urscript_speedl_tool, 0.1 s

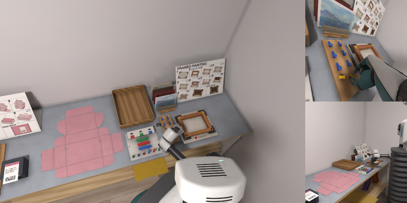R 225 1250 600, 1 100 1, 60 -2 80, 7, tips 15 31 124, 15 62 126, 7 44 75, -10 41 66, -21 39 59. Base. Camera 1292, 5 82 57, 100 -6 0

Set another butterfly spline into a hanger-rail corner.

speedl(in_tool([-0.001, 0.004, 0.024, 0.00, 0.00, 0.00]), a=5)
rq_move(237)
set_thumb([0.000, 0.000, 0.000])
set_index([0.000, 0.000, 0.000])
set_middle([0.000, 0.000, 0.000])
set_ring([0.000, 0.000, 0.000])
set_little([0.000, 0.000, 0.000])
set_base([0.000, 0.000, 0.00])
